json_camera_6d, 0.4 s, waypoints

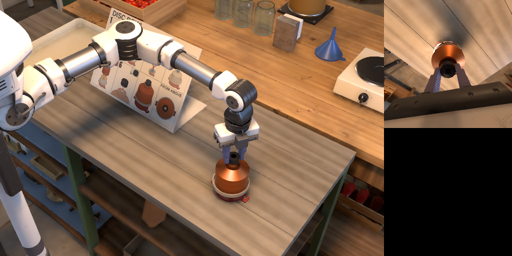R 117 80 1288, -1 72 70, 94 -22 24, 35. Base. Camera 1087, 1 -73 -68
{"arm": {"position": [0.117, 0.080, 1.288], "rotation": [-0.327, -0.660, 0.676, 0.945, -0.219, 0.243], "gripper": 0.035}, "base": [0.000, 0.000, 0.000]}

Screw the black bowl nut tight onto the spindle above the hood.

{"arm": {"position": [0.118, 0.081, 1.289], "rotation": [0.509, -0.590, 0.626, 0.860, 0.366, -0.355], "gripper": 0.020}, "base": [0.000, 0.000, 0.000]}
